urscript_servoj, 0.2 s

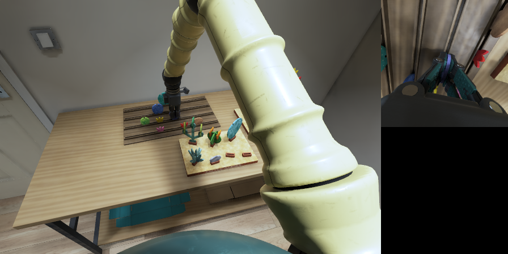R joints 122 -1 2 85 -2 -37 98, 850 -194 49, 0 1 -100, -100 8 0, 4. Torso joints 651. Base. Camera 127 -27 701, 66 -23 -71, -33 -94 0
servoj([2.1254, -0.0101, 0.0405, 1.4778, -0.0383, -0.6467, 1.7121])
rq_move(245)
set_torso([0.651])
set_base([0.000, 0.000, 0.0000])

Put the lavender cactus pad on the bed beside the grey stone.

servoj([2.1348, -0.0106, 0.0399, 1.4816, -0.0373, -0.6513, 1.7114])
rq_move(254)
set_base([0.000, 0.000, -0.0001])
